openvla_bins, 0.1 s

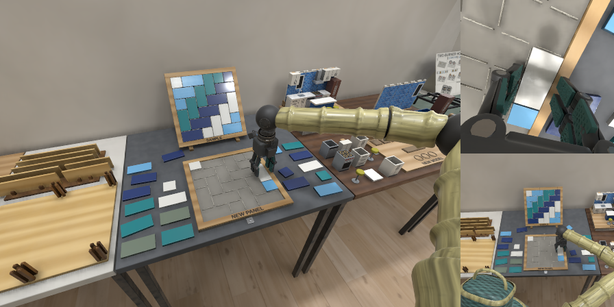R 131 59 847, 1 78 63, 92 -24 29, 56. Base. Camera 623, 0 -78 -63

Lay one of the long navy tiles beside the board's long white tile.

133 123 127 128 117 119 127 128 128 128
